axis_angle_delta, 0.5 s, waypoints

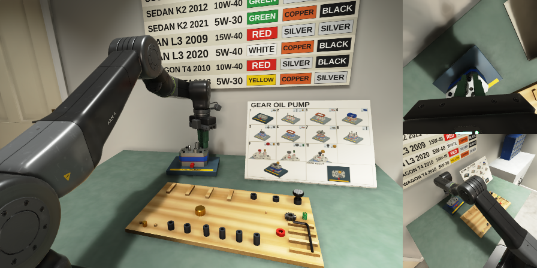R 794 -80 95, 0 0 -100, -52 -86 0, 15. Base. Camera -94 -308 410, 93 25 -28, 24 -97 -5

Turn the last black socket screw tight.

position: 0.0 0.1 -0.1; rotation: 0.02 0.02 1.00 2.7; gripper: 0.0
